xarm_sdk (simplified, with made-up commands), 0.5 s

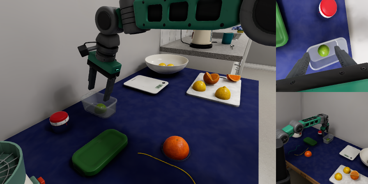R 342 -689 118, 21 -25 -94, 42 -85 32, 72. Camera 457 -169 388, -42 -77 -47, -87 49 -2
arm.set_servo_cartesian([342.3, -688.7, 118.2, 161.3, -4.2, 27.8])
arm.set_gripper_position(554)

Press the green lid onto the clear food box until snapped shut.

arm.set_servo_cartesian([361.4, -557.4, 107.9, 176.0, -22.0, 26.4])
arm.set_gripper_position(848)
